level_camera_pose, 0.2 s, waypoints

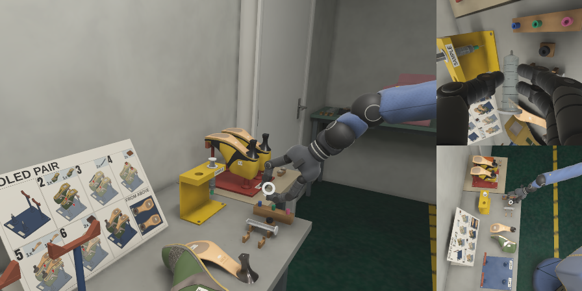R 165 395 892, -63 73 27, 54 66 -52, 18, tips 0 -19 176, 15 21 177, -15 22 177. Base. Camera 1380, 1 28 96, 100 -2 0
R541599473437573527554566448018t500500500i500500500m500500500 B500500500

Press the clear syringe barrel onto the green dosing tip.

R544599478432570524531557424003t500520491i500485495m500485495
